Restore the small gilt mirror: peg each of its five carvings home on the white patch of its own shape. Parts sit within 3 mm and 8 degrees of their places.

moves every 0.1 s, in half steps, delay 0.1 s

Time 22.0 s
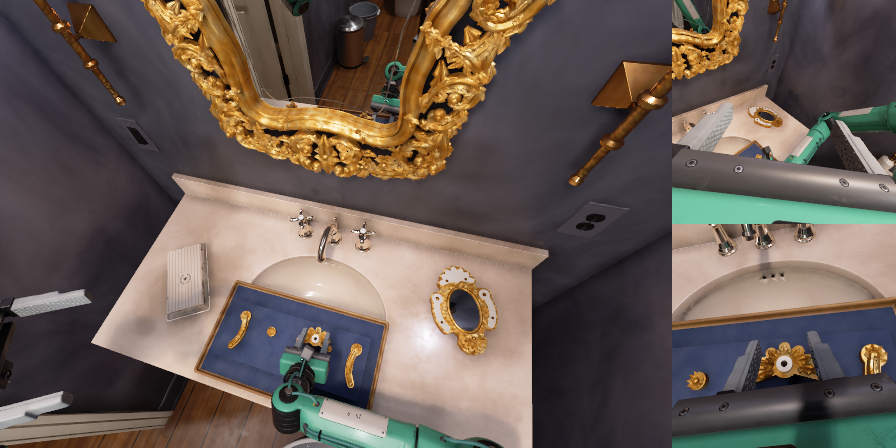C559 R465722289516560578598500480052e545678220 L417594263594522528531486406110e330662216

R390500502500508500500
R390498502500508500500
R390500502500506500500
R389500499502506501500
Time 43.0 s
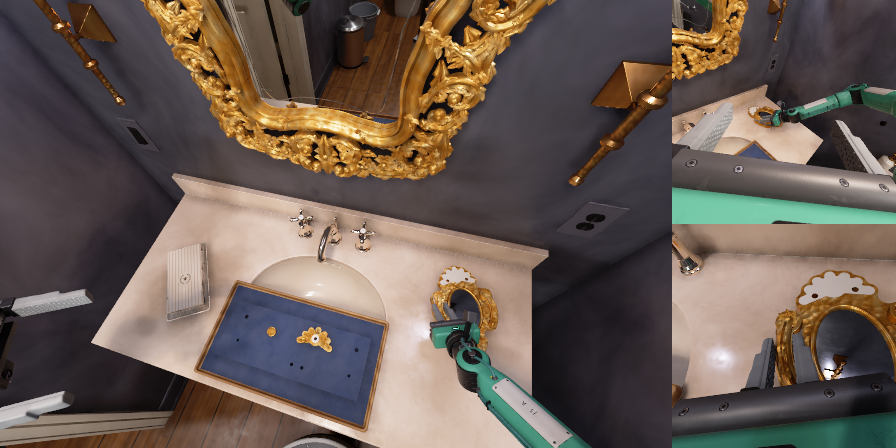C559 R554733309491560580599500510020e592642198 L418594263594522528531487406110e331662216

R500528497
R501534496496500499500
R501538496496500499500
R501534496
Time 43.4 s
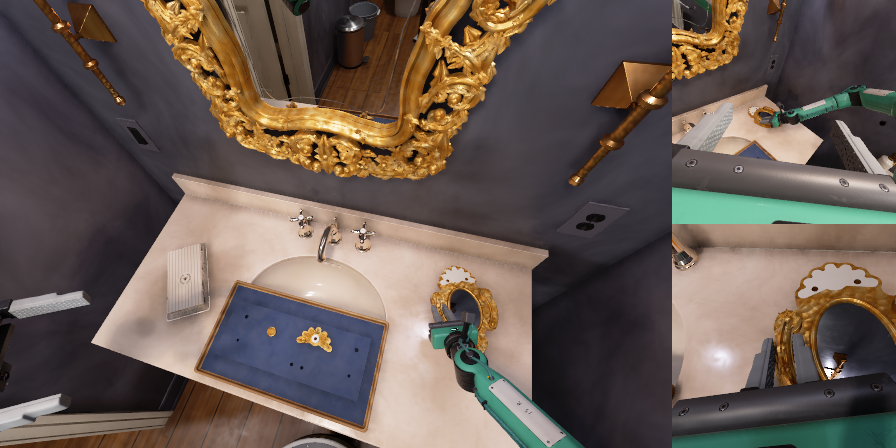C559 R554736309492560580600500510020e590644199 L417594262594521528531487406110e331662216

hold
R501524496
R500512497497500500500
R500504497499500502500
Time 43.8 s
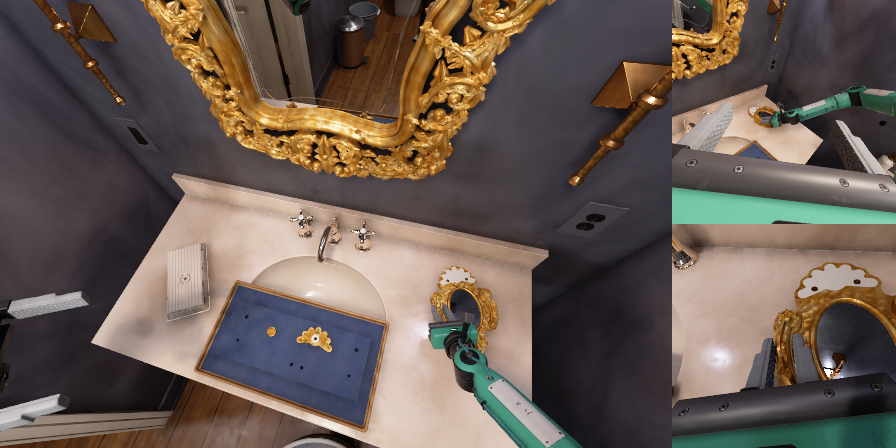C559 R554736309493560579600500509020e590645199 L417594262594521528531487406110e331662216

R500496497502500501500
hold
R500494500
hold
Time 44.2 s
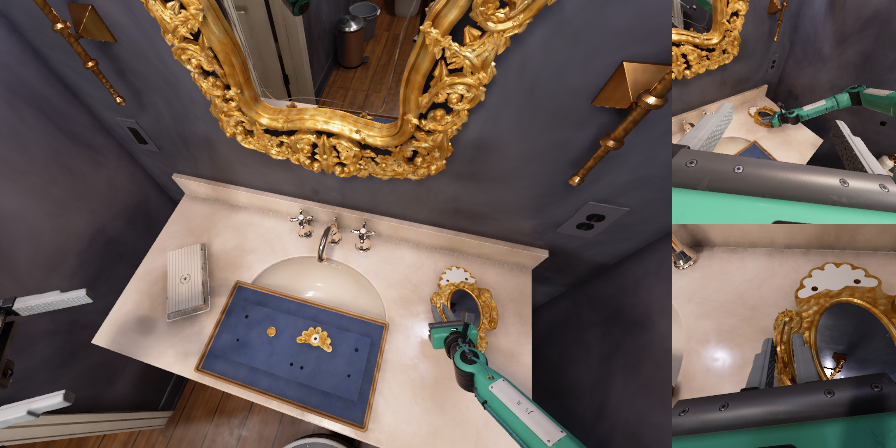C559 R554736309492560580600500510020e591644199 L418594263594522528531486406110e331662216

hold
hold
R500496497501500498510
hold
R498496496
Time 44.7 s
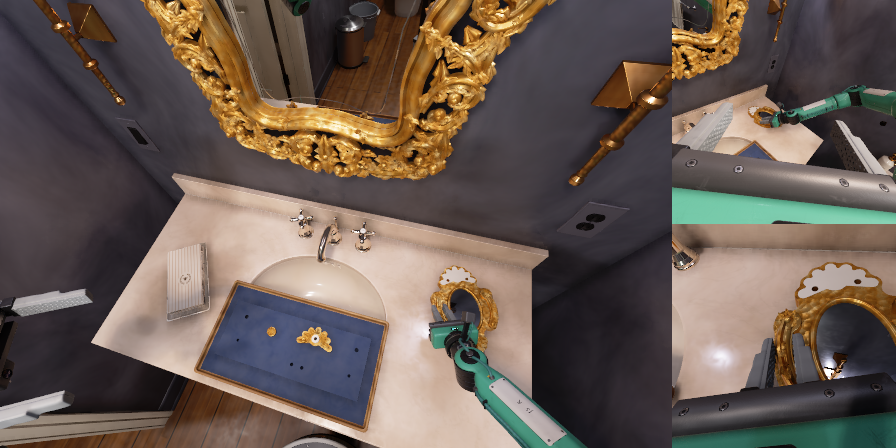C559 R554736309492560580600500510024e591644199 L418594263594522528531486406110e331661216

hold
R497496497
R498484499
R495468496
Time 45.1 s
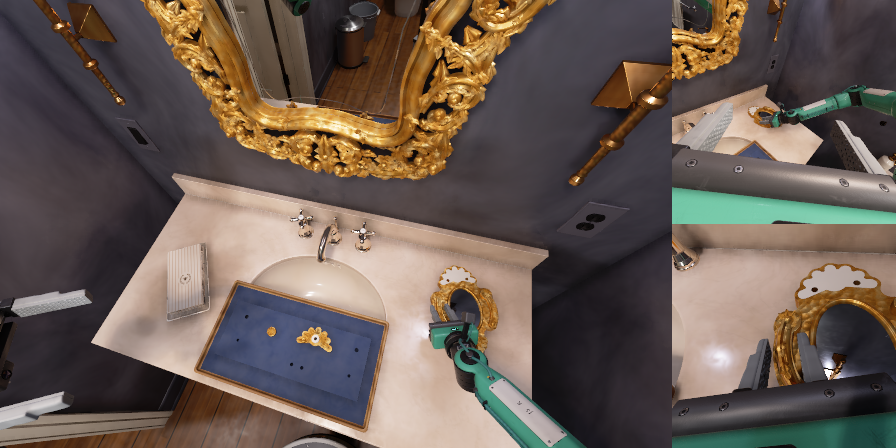C559 R554735309492560580600500509030e591644199 L418594263594522528531487406110e331661216

R481450491
R461440487500502500515
R432450481500506500500
R408468475500510500526
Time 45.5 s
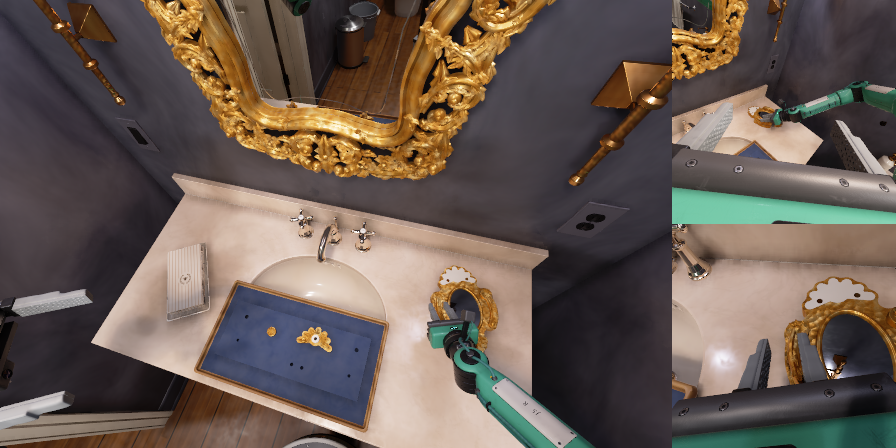C559 R550727308493560580600500509041e594638199 L418594263594522528531487406110e331662216

R392484472500512500500
R392494472500512500521
R392498472500514500500e459558528
R393500470500516500521e451564532
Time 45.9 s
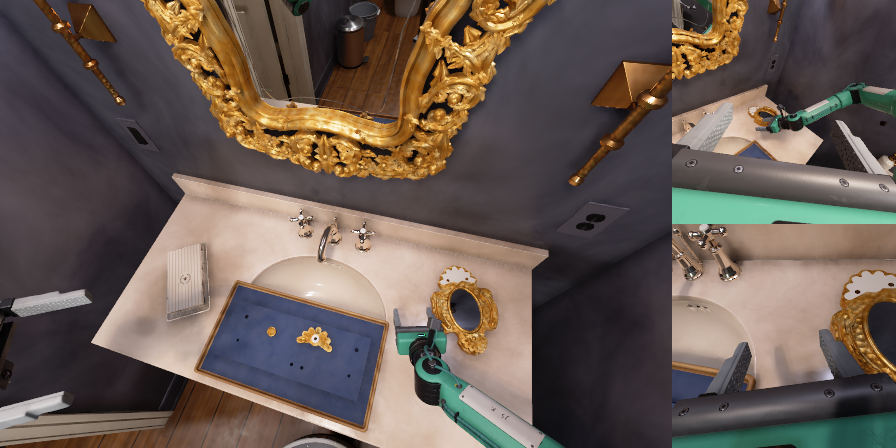C559 R530722302499560580600500501087e590643202 L418594263594522528531486406110e331662216

R392498472502516501500
R392498472502516501503
R392500469500518500500
R392500469500518500500
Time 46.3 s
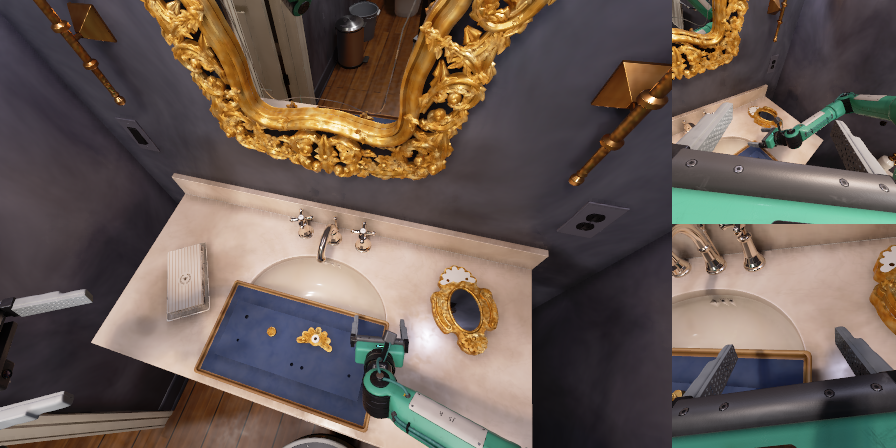C559 R507722296508560580599500489110e579657208 L418594263594522528531486406110e331662216

R393500470500516500500
R395500472500514500500
R399504473500510500500
R408508475500508500500
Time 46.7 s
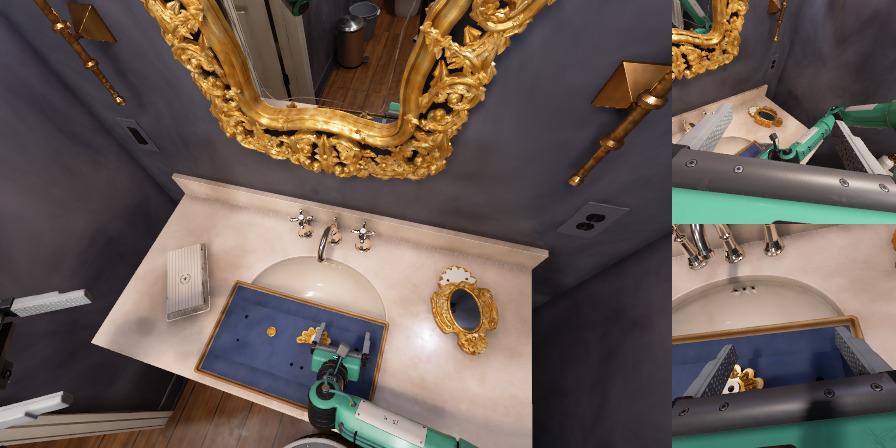C559 R484722290518560578597500478110e560673212 L417594263594522528531486406110e331662216

R425512480500506500500
R442516484500504500500
R464520487
R481520491
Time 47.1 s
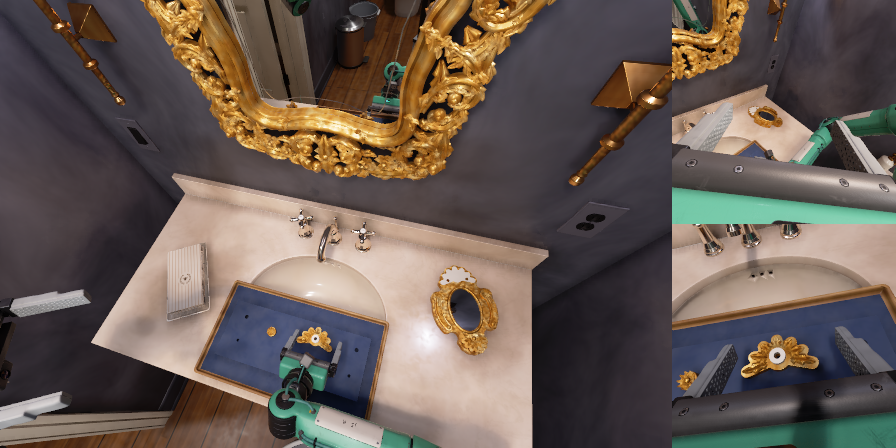C559 R467725286522560577596500473110e544682214 L417594263594522528531486406110e331662216

R495512496
hold
hold
hold
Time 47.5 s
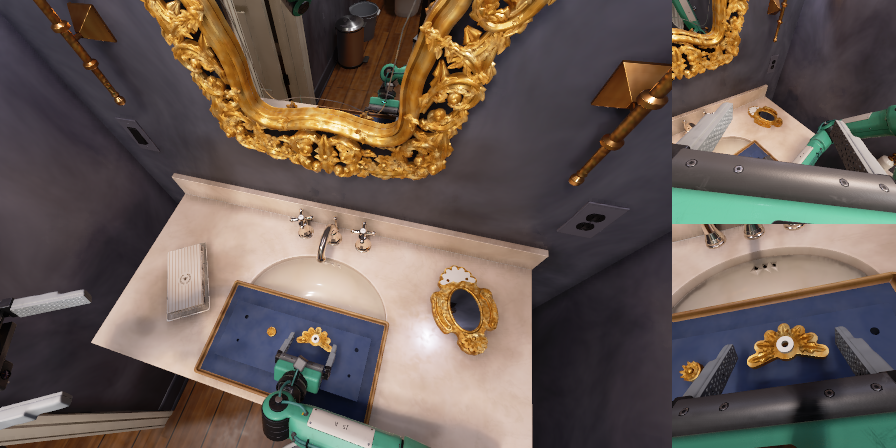C559 R465728285522560577596500473110e542683214 L417594263594522528531487406110e331662216

hold
hold
R501500498
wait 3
R500508500
R499518502
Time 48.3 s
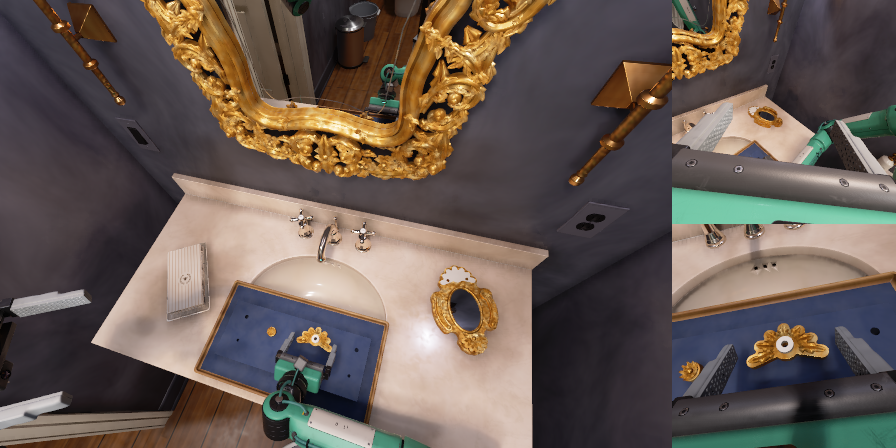C559 R465728285521560577596500473110e542683214 L417594263594521528531486406110e331662216

R500522500500502500500
R501520498
R501518498
R500514497
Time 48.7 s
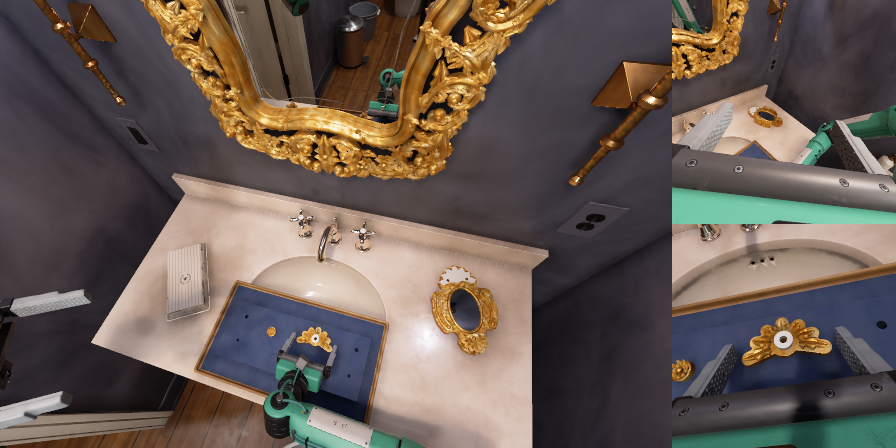C559 R465733286522560577596500472110e540684213 L417594263594521528531486406110e331662216

R500510497
hold
R501500498
R501498498500500500460
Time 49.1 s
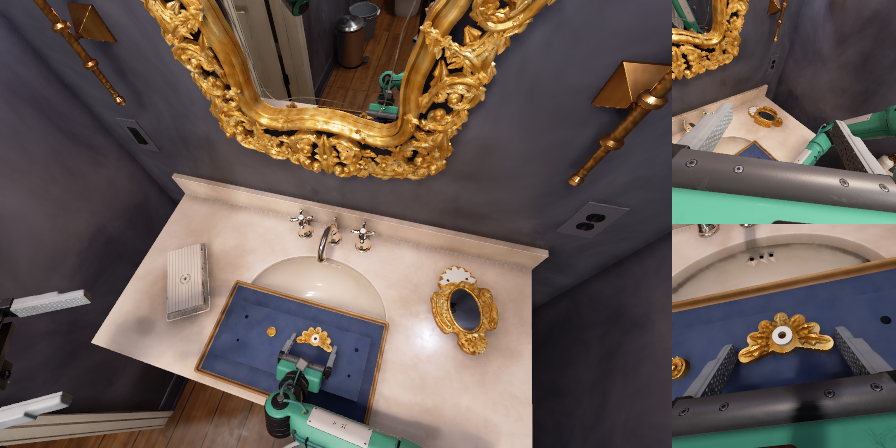C559 R465735286522560577596500472110e540684212 L417594263594521528531486406110e331662216

R501498498500500500460
R501498498500500500460
R501498498500500500490
R501498498500500500490
R501498498500500500490
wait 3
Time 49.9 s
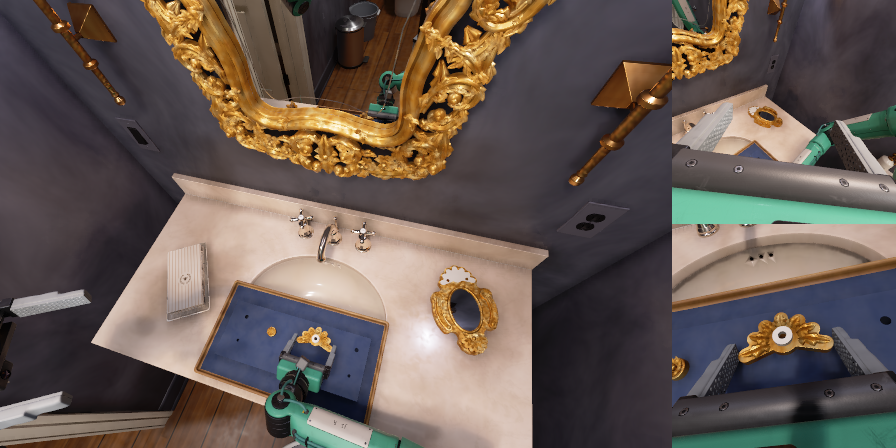C559 R465735286522560577596500472104e540684213 L417594263594521528531486406110e331662216

hold
R500484497
R503468500
R514450505
R533442511500498500500
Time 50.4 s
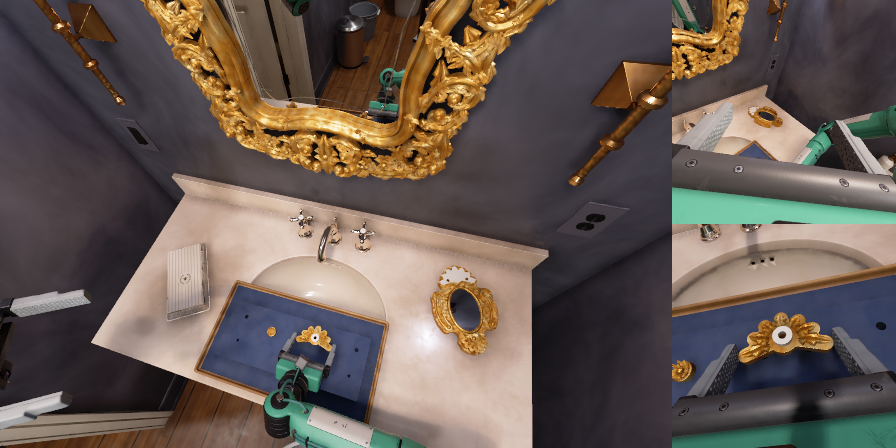C559 R465731286522560577596500472104e541684213 L417594263594521528531486406110e331662216

R562452523500496500500
R589470535502494501500
R601484540502492501500
R603492540500490500500e585440497
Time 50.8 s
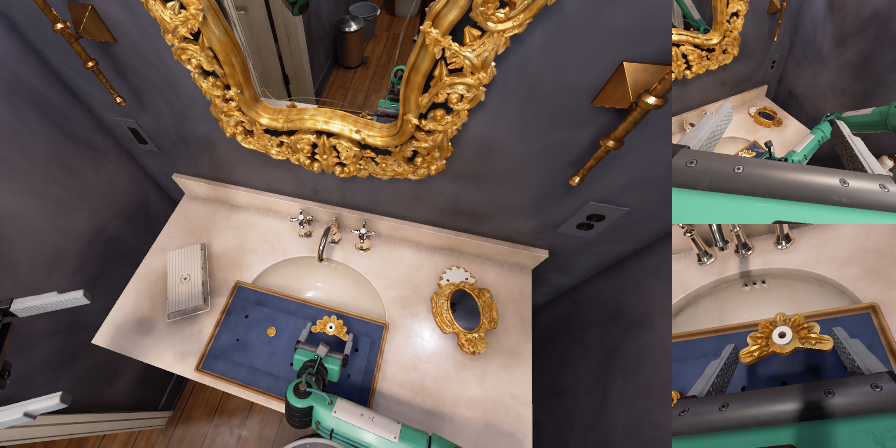C559 R479723292519560577597500476104e553677214 L417594263594521528531486406110e331662216

R603496540501490498500e579438495
R603498540501490498500
R601498540500488500500
R601496540500488500500
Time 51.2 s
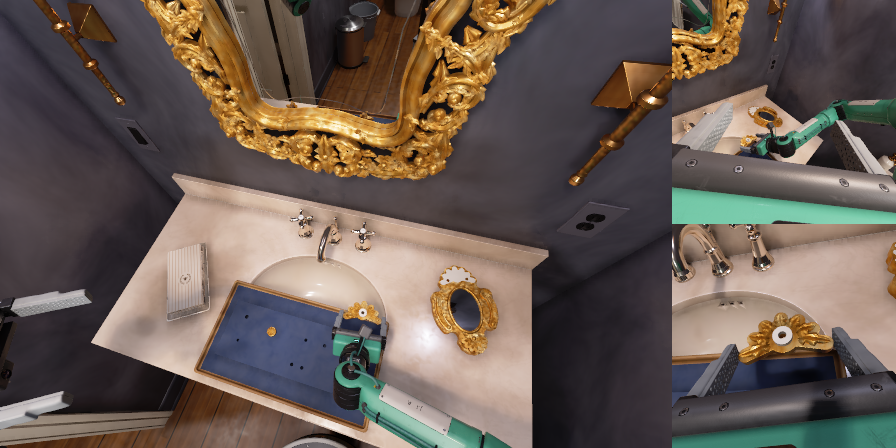C559 R501723301514560579599500483104e570664212 L417594263594522528531486406110e331662216

R601496540500488500500
R600498537500488500500
R602498538500488500500
R601496540500488500500
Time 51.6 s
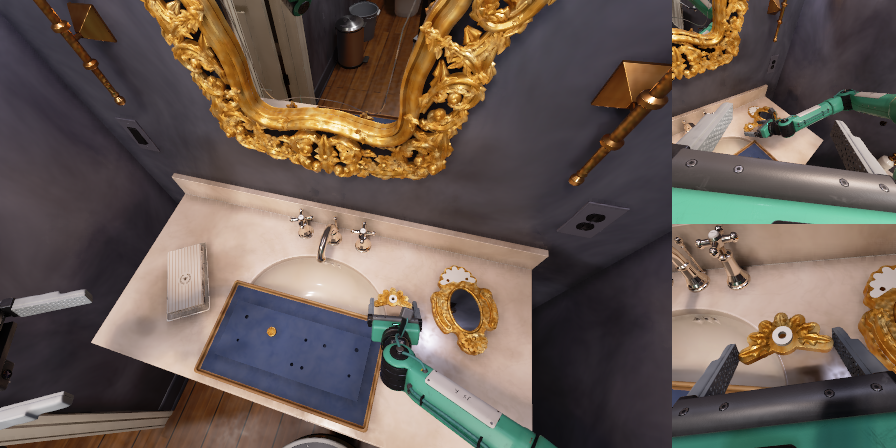C559 R523723310506560579600500492104e582652209 L418594263594522528531487406110e330662216

R601496540500488500500
R599496539501488498500
R600498537501490498500
R600500537500492500500
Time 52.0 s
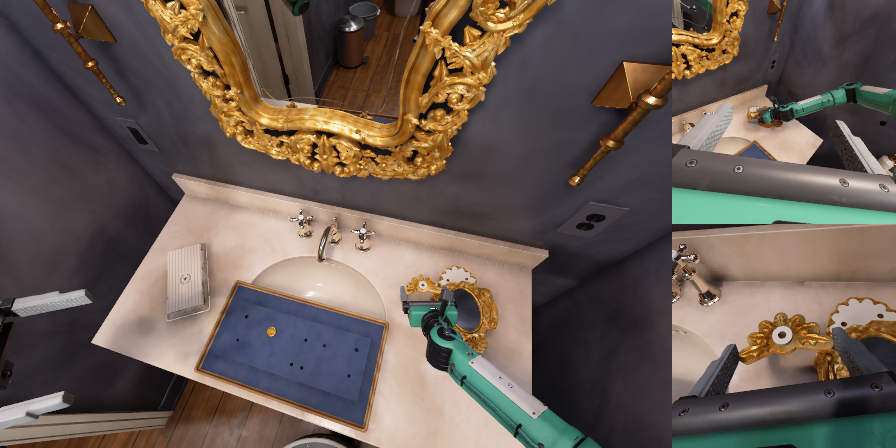C559 R545723319499560580600500501104e588642207 L418594263594522528531486406110e331662216

R593504536500492500500
R586508532
R568514525500496500500
R554516520
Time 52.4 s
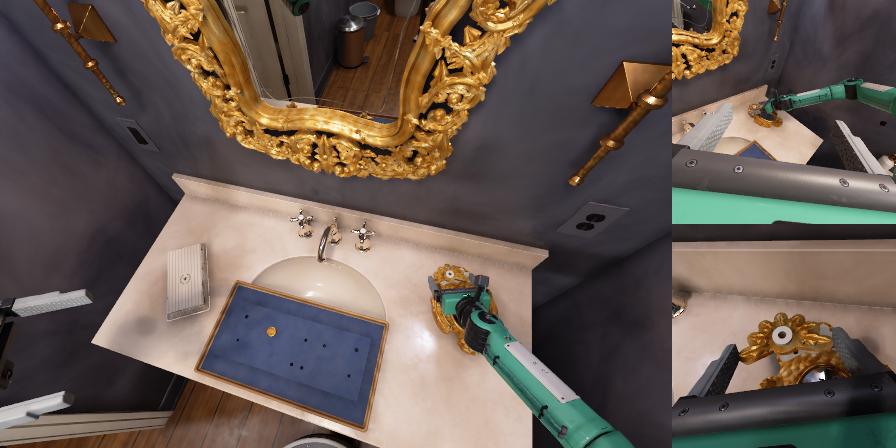C559 R564725328496560580600500505104e590638209 L418594263594522528531487406110e330662216

R536516513
R522512506
R508506499
hold
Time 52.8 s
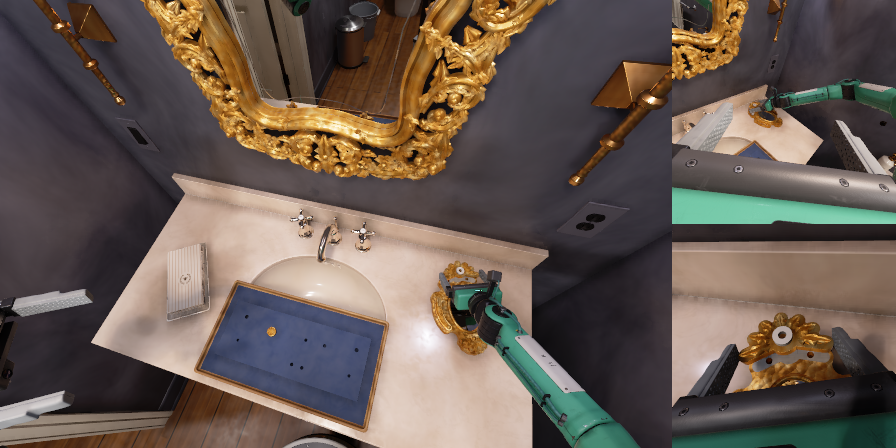C559 R571728331495561579600500506104e588639211 L418594263594522528531486406110e330662216

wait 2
R500498497
R500502497
R498508496503502500500
R498514496
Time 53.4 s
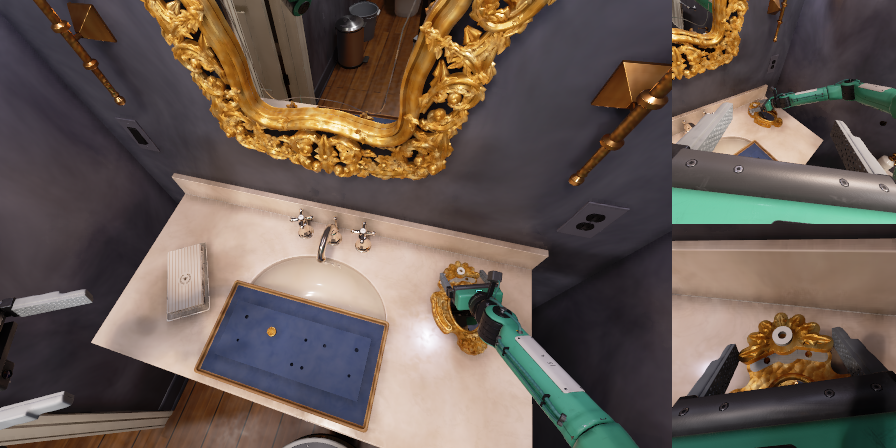C559 R572729331495561579600500506104e587640211 L418594263594522528531486406110e330662216

R498516496
R498514496
R498516496498500499500
R498518496
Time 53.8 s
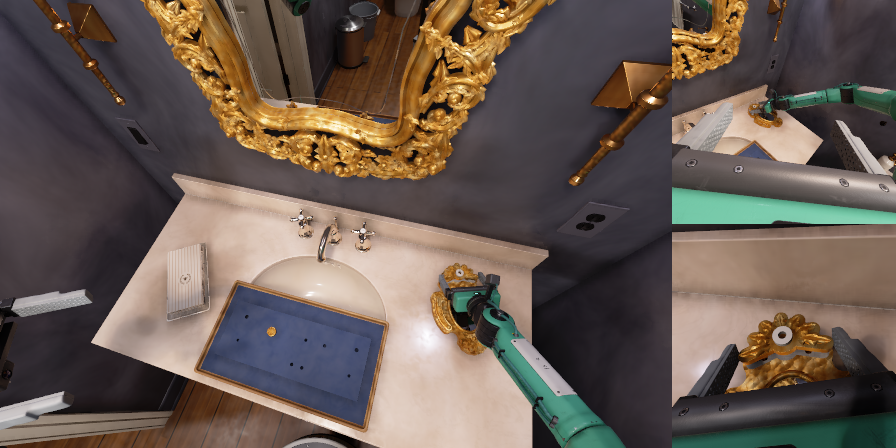C559 R572732330495560580600500505104e586644210 L418594263594522528531487406110e330662216

R500524497
R500532497497500500500
R501538496494500500500
R501540496
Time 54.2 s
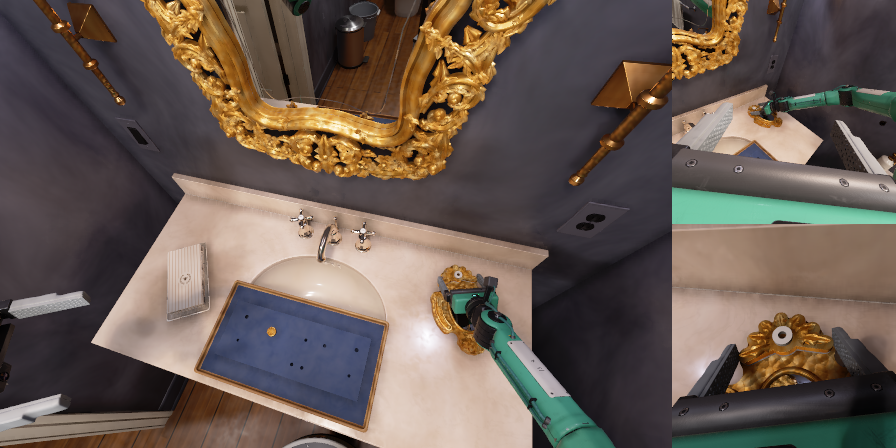C559 R571735330495559580600500506104e584647211 L417594262594521528531487406110e331662216

R501536496
R501530496
R501518496
R500508497496500502500
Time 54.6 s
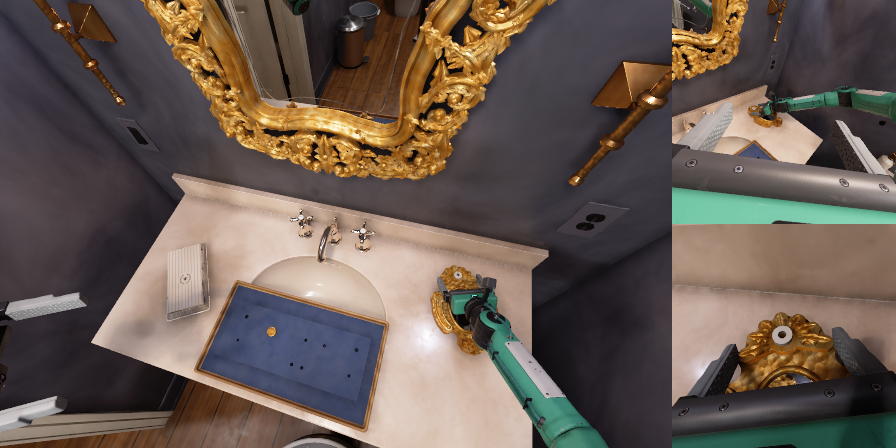C559 R571736330496559580600499506104e583649211 L416594262594521528531487406110e331662216

R500500497499500502500
R501496498
hold
hold
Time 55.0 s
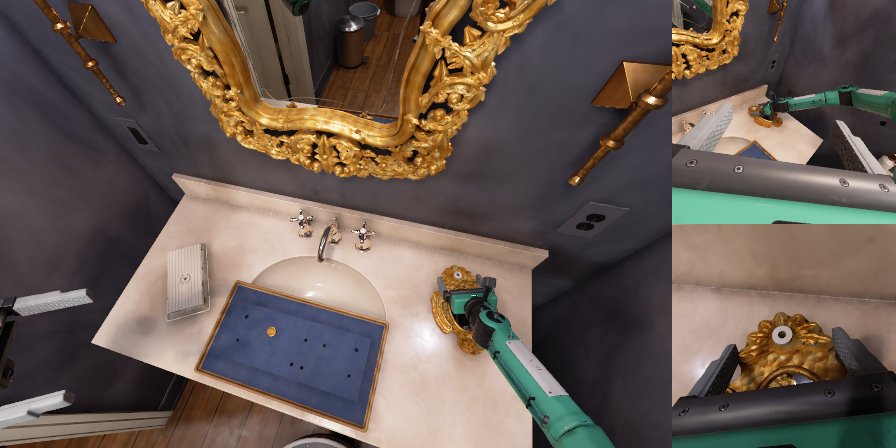C559 R571736330496560580600499506104e584647211 L418594263594522528531486406110e331662216

hold
R500496497502500501510
hold
hold
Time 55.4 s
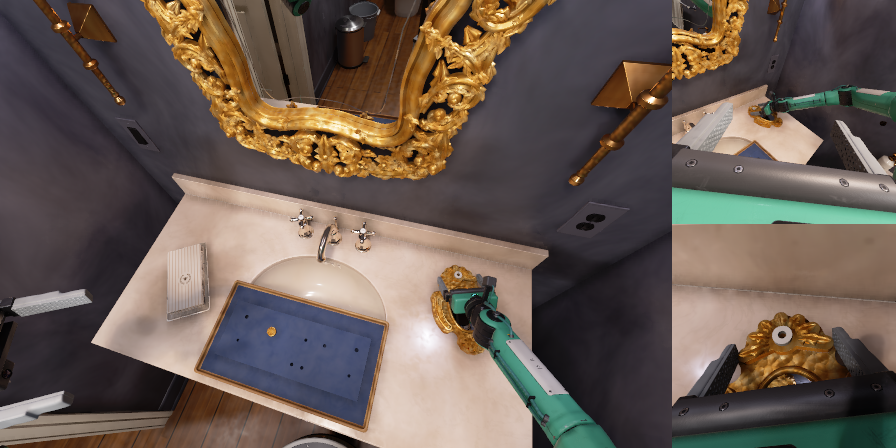C559 R572736330496560580600499505110e584647211 L418594263594522528531486406110e330662216

hold
R497494497
R497482497
R494466498
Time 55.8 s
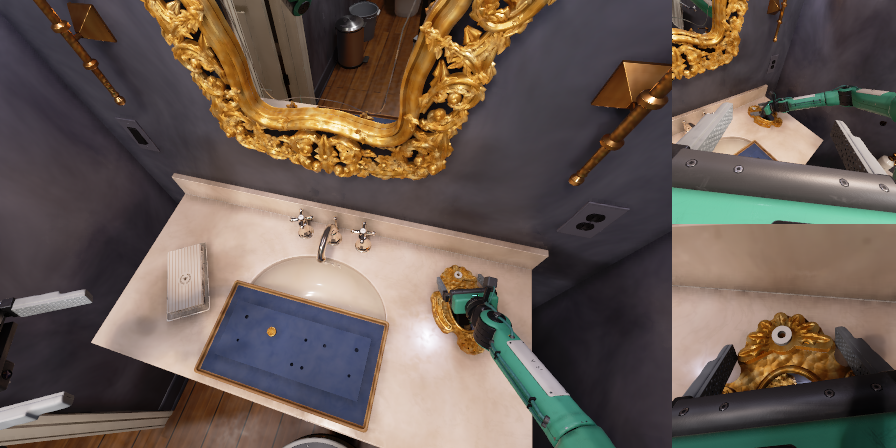C559 R572736330496560580600500506110e584647210 L418594263594522528531487406110e330662216

R480448493
R458440487
R428450479500502500500
R400468474500504500489
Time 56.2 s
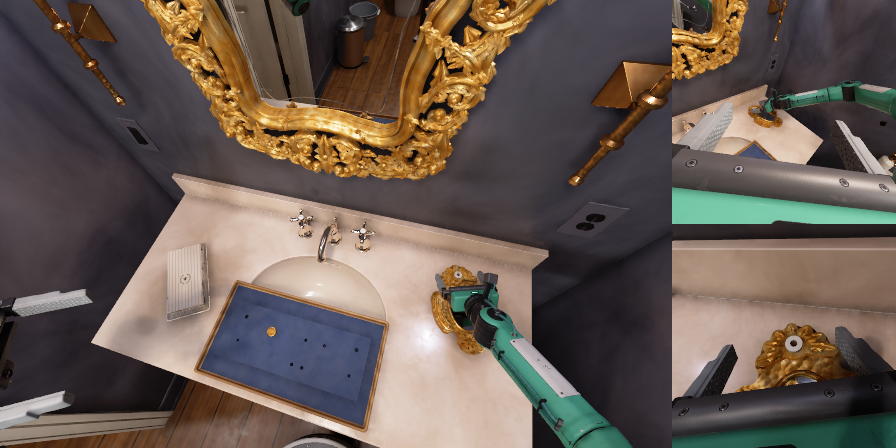C559 R568727329496560580600500505110e588640210 L418594263594522528531486406110e330662216

R388486474500506500500
R385494474500506500482
R386498472502508501500
R387500471502508501491
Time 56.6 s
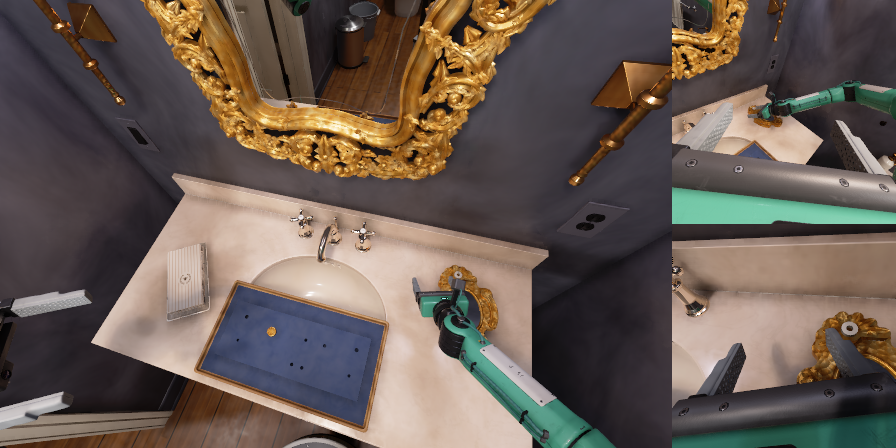C559 R546723324499560580600500501089e587642210 L418594263594522528531486406110e330662216

R389498472502508501500
R389498472501508498490
R389498472501510498500
R389500472500510500490
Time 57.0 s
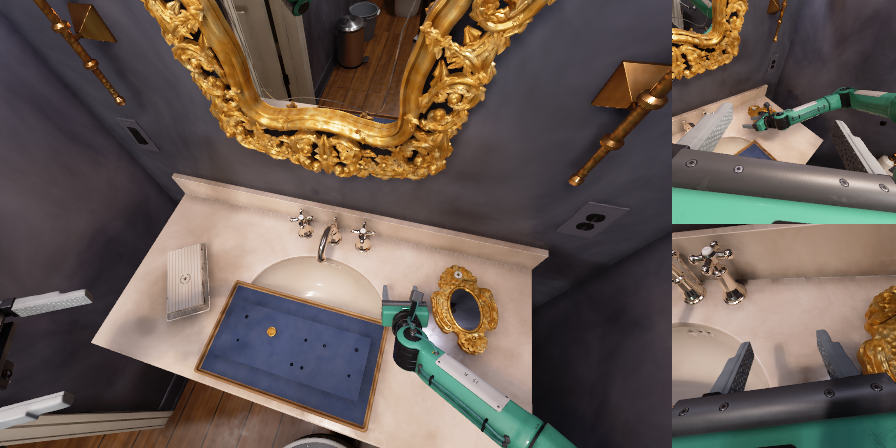C559 R523723318504559581600500495070e580651212 L418594263594522528531487406110e331662216

R388498474502510501500
R389498472502510501494
R389498472500510500500
R389498472501510498500
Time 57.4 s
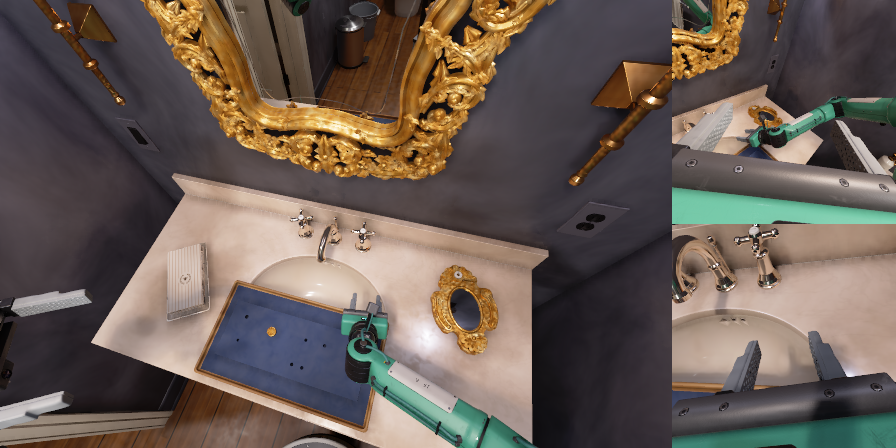C559 R499723312510559581599500488054e568663217 L418594263594522528531486406110e331662216

R389500472501510498500
R389500472500510500500
R390498473502510501500
R389500472502508501500
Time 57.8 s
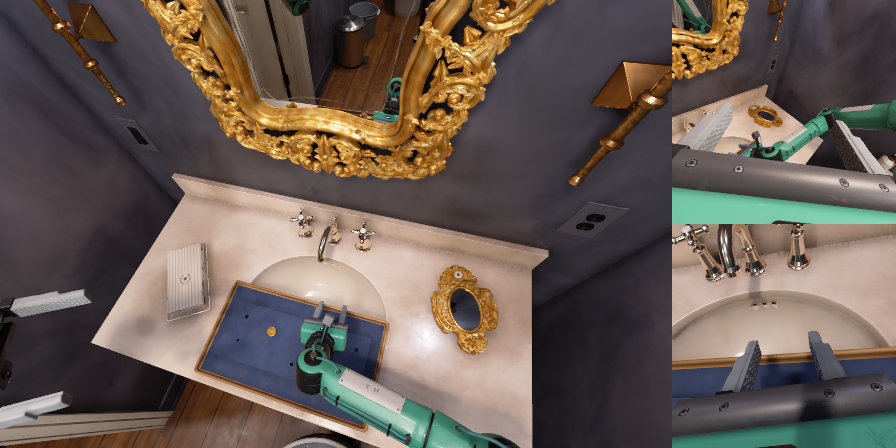C559 R476722307516558580598500481054e550674221 L417594263594522528531486406110e331662216

R390500471500508500500
R392500472501506498500
R396504473501506498500
R405508475500504500500
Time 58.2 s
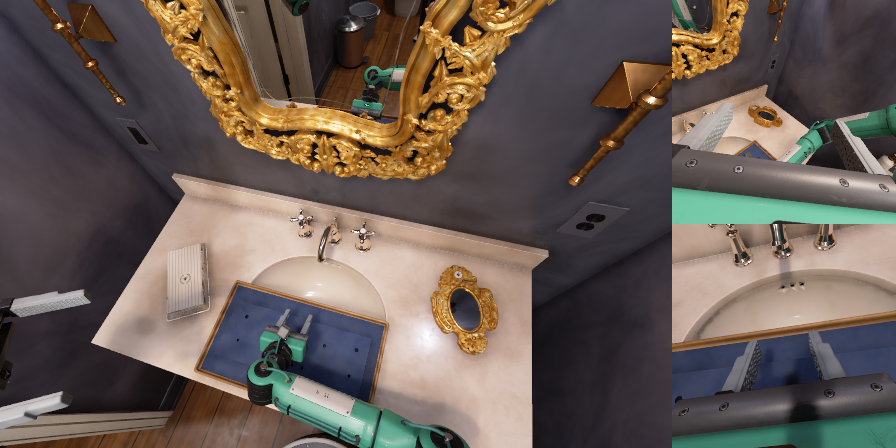C559 R452722301520557579597500475054e528682224 L417594263594522528531486406110e331661216

R422512480
R439518484
R462520488500502500500
R481518491
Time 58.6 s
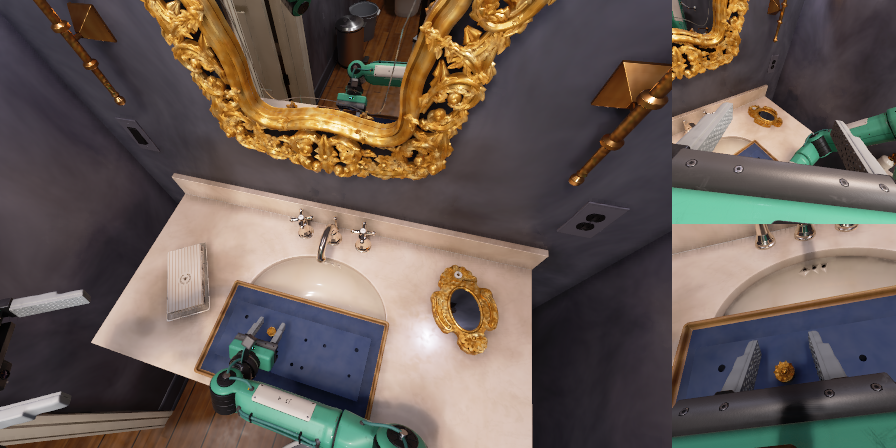C559 R435725297522557579596500473054e512685224 L417594263594521528531486406110e330662216

R494512495
hold
hold
hold
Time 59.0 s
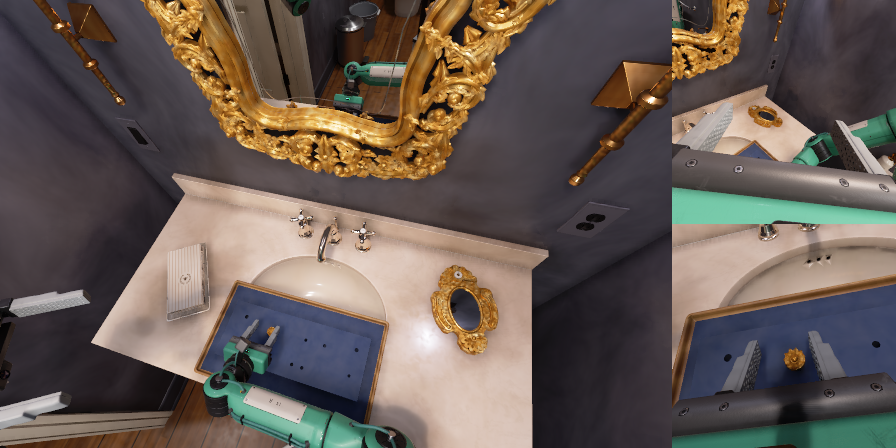C559 R432728296523557579596500472054e508685223 L417594263594521528531486406110e330662216

hold
hold
R504498498
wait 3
R505502497
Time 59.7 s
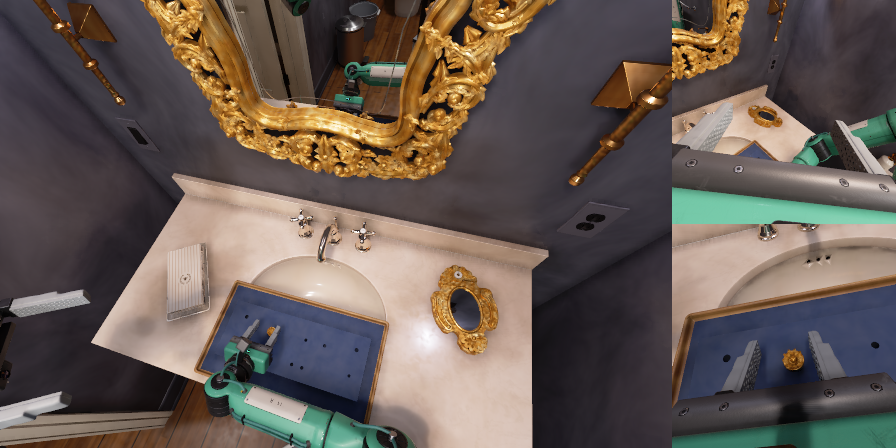C559 R432728296523557579596500472054e508685223 L417594263594521528531486406110e330662216

R508508494502498501500
R508510491
R507510492500500503483
R504514495
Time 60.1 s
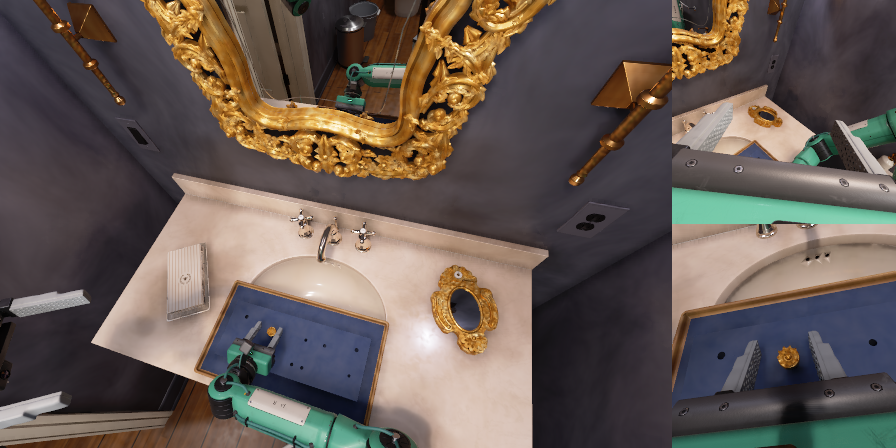C559 R433730295522557579596500473052e510686222 L417594263594521528531486406110e330662216

R503518497500500500500
R501518498
R501514498
R500508497
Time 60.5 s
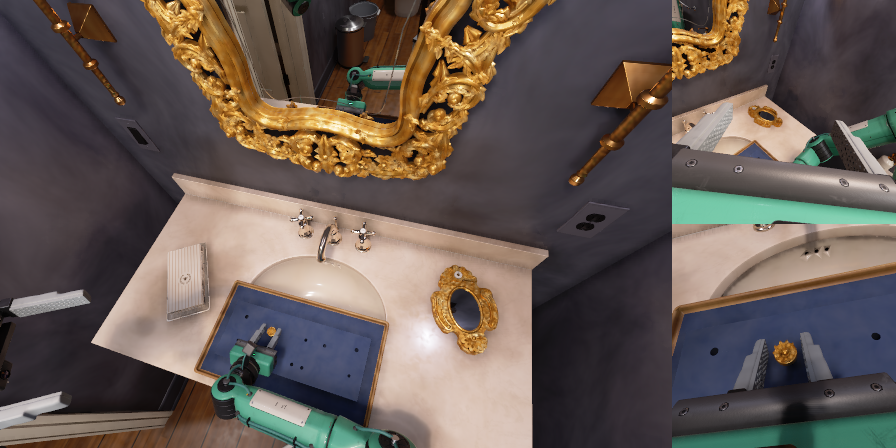C559 R433734295522557579596501473037e509686221 L417594263594521528531486406110e330662216

R501504496
hold
hold
R503500500500500500463
hold
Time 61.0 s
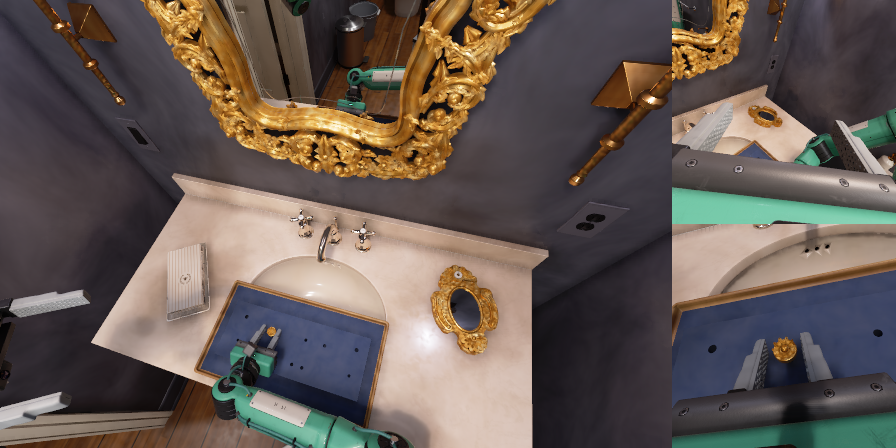C559 R433735295522557579596500473037e509687221 L417594263594521528531487406110e330662216

hold
hold
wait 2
R501486498
R504470498
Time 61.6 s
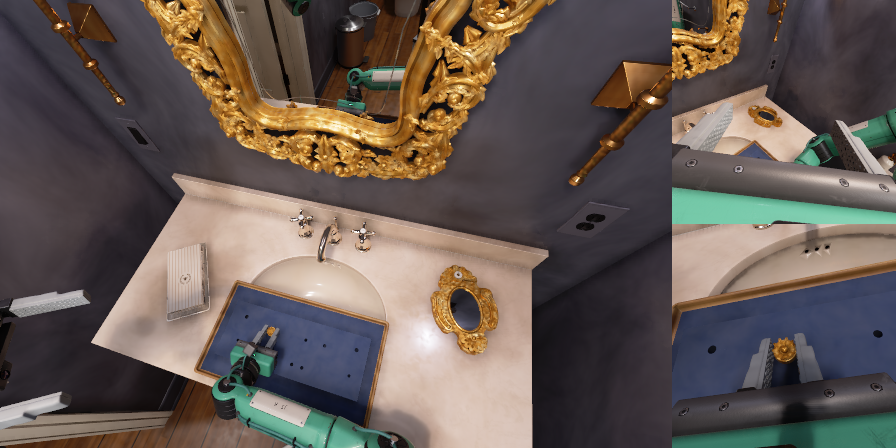C559 R433735295522557579596500473025e509686221 L417594263594521528531486406110e331662216

R511448502
R523438504
R555442513
R584458523500498500500
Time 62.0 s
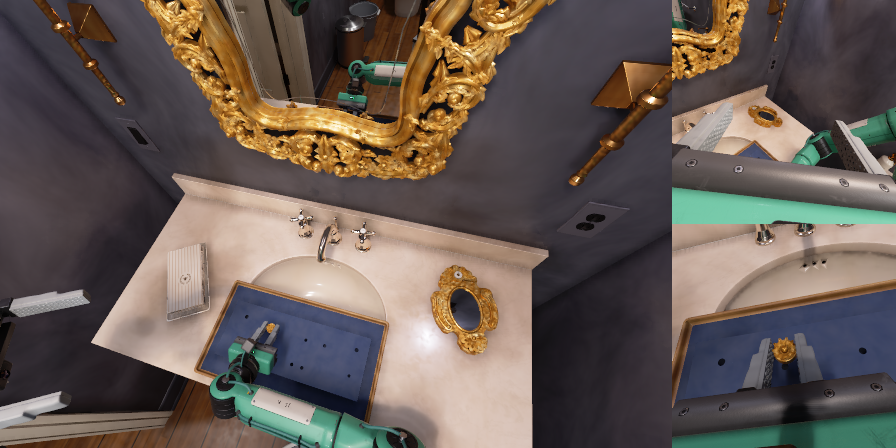C559 R437724296522557579596501473025e513685223 L417594263594521528531486406110e330662216

R601478527500494500500
R605490528502494501500
R605496528503492500500
R604498527501492498500
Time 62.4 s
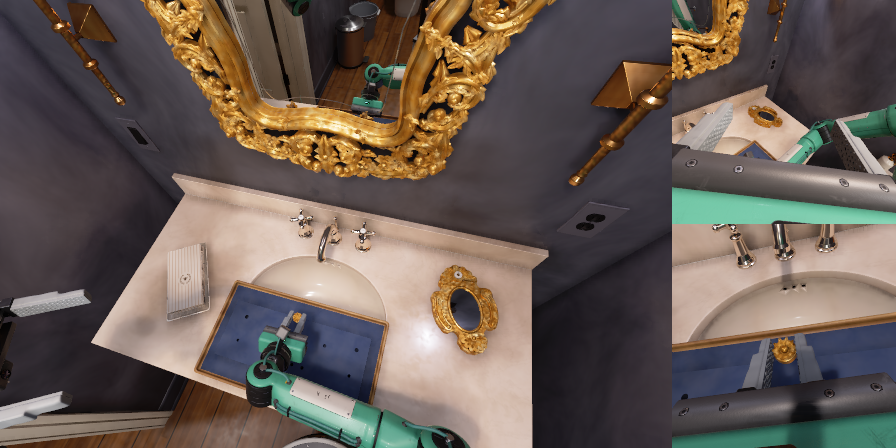C559 R457720302519557580597501477025e532681223 L417594263594521528531486406110e331662216

R604498527500492500500
R603496528500492500500
R603498528501492498500
R603496528501490498500
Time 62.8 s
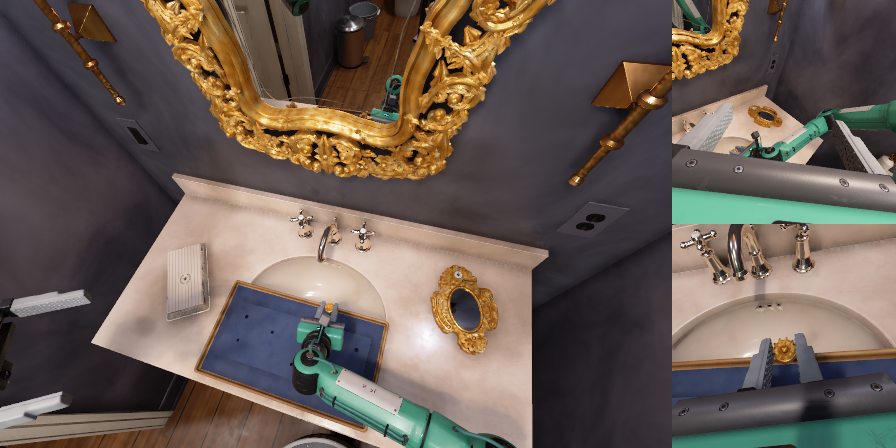C559 R479720308514557581599500483025e551674221 L417594263594521528531486406110e330662216

R601498527500490500500
R601496527500490500500
R601498527500490500500
R603496528500490500500
